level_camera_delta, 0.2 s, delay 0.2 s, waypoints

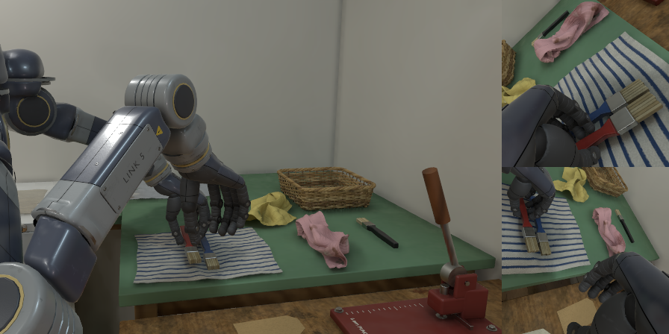R -64 253 692, 0 100 0, 51 0 86, 40, tips 15 20 124, 21 75 126, 4 74 125, -13 75 122, -27 77 109. L -123 352 918, 0 100 0, -97 0 -25, 16, tips 15 -31 125, 21 -62 126, 4 -62 126, -12 -61 122, -28 -57 109. Base. Camera 385, 0 21 98, 100 -2 0

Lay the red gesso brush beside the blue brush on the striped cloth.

R500499501500500500501t500500500i500500500m500500500r500500500l500500500 L500512496500502499486t500485495i500510497m500502499r500503500l500500500 B500500500
